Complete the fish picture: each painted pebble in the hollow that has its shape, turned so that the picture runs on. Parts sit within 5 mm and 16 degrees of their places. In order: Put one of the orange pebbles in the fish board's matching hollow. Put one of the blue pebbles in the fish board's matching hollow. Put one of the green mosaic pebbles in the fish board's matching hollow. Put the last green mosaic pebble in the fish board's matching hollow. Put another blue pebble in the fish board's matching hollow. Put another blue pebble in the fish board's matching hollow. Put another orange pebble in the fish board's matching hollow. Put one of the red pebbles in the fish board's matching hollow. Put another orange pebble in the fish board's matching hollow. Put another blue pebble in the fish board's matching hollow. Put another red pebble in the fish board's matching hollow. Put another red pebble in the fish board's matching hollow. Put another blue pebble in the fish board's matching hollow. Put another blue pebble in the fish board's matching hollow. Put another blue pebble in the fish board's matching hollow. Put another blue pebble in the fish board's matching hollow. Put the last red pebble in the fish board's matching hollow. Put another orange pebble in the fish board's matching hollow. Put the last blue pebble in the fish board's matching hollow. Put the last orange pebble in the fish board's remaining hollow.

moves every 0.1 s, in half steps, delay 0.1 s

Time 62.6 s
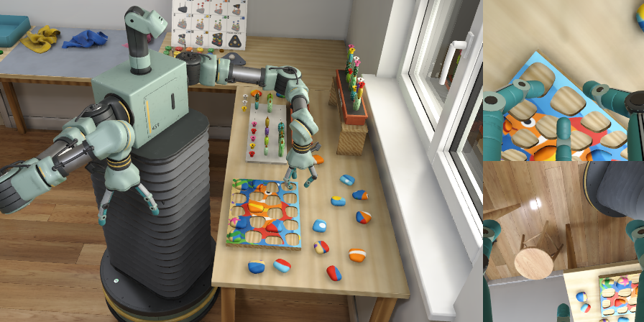C539 R424730484500600500569500572142t500418647i571541647m429541647e362696462 L556778567501600500592499461050t500533646i529483647m471484647e546714635

L572500638502570500500
L572502636502570500500
L570504635500570500500
L570508635500568500500
L568514633500568500500
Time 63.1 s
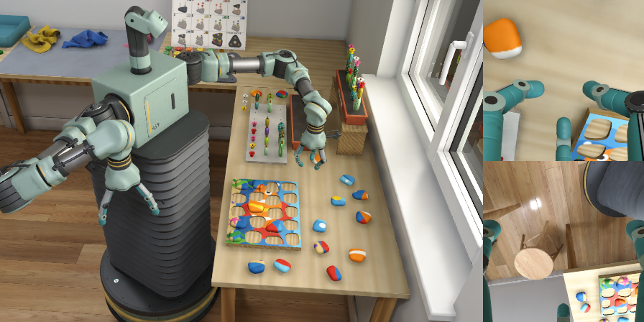C539 R424730484500600500569500572142t500418647i571541647m429541647e362696462 L571778596500600500561500421050t500533646i529483647m471484647e543709658

L560520615500560500500
L544524588500546500500
L526522554500528500500
hold
hold
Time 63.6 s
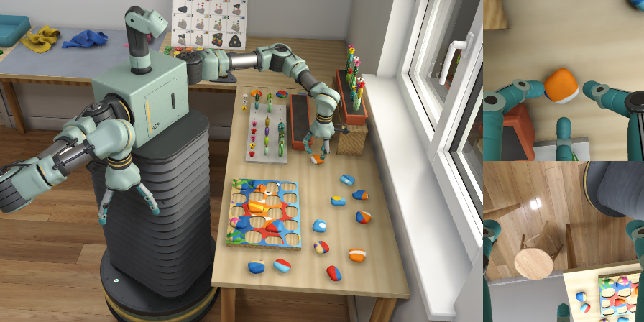C539 R424730484500600500569500572142t500418647i571541647m429541647e362696462 L582783616499600499530500405050t500533646i529483647m471484647e539709671

hold
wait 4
L496498499
hold
hold
L498496500
